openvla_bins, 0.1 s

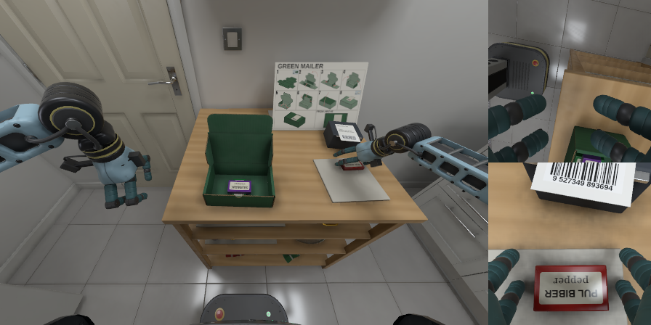R 423 -15 650, -2 22 97, 100 -4 3, 97, tips 19 -57 131, 19 57 131, -19 57 131, -19 -56 131. L -259 71 413, 0 68 73, -18 -72 67, 38, tips 19 27 111, 19 -27 112, -19 -27 111, -19 27 112. Base. Head 0 47. Camera 502, 0 -68 -73

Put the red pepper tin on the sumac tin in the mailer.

128 128 128 128 128 128 224 128 128 128 128 128 128 128 128 128 128 128 128 128 128 128 128 128 128 86 128 128 128 128 128 128 128 128 128 128 128 128 128 128 128 128 128
